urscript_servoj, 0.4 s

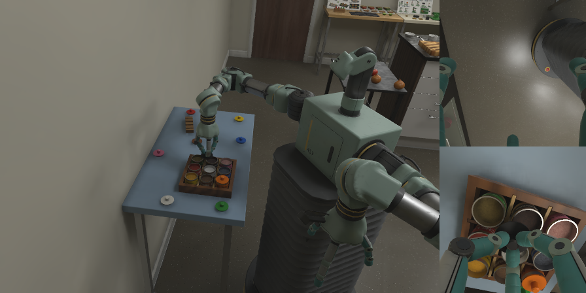R joints 83 72 -81 126 -128 114 59, 372 -351 103, 0 0 -100, -72 69 0, 11, tips 0 -13 146, 11 7 146, -12 7 146. L joints 129 72 -100 125 -113 133 -84, 329 353 265, 0 0 -100, 0 -100 0, 142, tips 0 82 147, 71 -41 147, -71 -41 147. Torso joints 330. Base. Camera 791 695 908, -34 -75 -57, -92 39 4
servoj([1.4573, 1.2651, -1.4125, 2.1964, -2.2289, 1.9909, 1.0320]) # right
rq_move(236) # right
set_thumb([0.000, -0.013, 0.146]) # right
set_index([0.011, 0.007, 0.146]) # right
set_middle([-0.012, 0.007, 0.146]) # right
servoj([2.2439, 1.2607, -1.7422, 2.1835, -1.9800, 2.3182, -1.4588]) # left
rq_move(0) # left
set_thumb([0.000, 0.082, 0.147]) # left
set_index([0.071, -0.041, 0.147]) # left
set_middle([-0.071, -0.041, 0.147]) # left
set_torso([0.330])
set_base([0.000, 0.000, 0.0000])

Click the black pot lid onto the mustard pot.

servoj([1.4447, 1.3163, -1.4016, 2.2711, -2.2228, 1.9948, 1.0745]) # right
rq_move(255) # right
set_thumb([0.000, -0.002, 0.141]) # right
set_index([-0.002, -0.001, 0.138]) # right
set_middle([0.001, -0.001, 0.138]) # right
servoj([2.2426, 1.2594, -1.7429, 2.1817, -1.9807, 2.3170, -1.4594]) # left
set_base([0.000, 0.000, 0.0002])
